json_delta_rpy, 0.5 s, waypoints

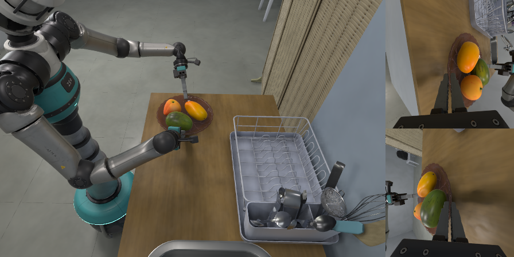R 453 -3 37, 21 72 -66, -4 -67 -74, 4. L 459 236 31, 17 -74 -66, -2 -67 74, 5. Camera 493 -619 767, 0 66 -75, 100 1 1

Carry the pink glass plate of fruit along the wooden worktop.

{"right": {"position": {"x": -2.0, "y": -0.2, "z": -2.0}, "rotation": {"roll": 1.0, "pitch": 0.0, "yaw": 0.4}, "grip": 0.23}, "left": {"position": {"x": 0.1, "y": -2.1, "z": -4.0}, "rotation": {"roll": -1.4, "pitch": 0.5, "yaw": 0.7}, "grip": 0.22}}
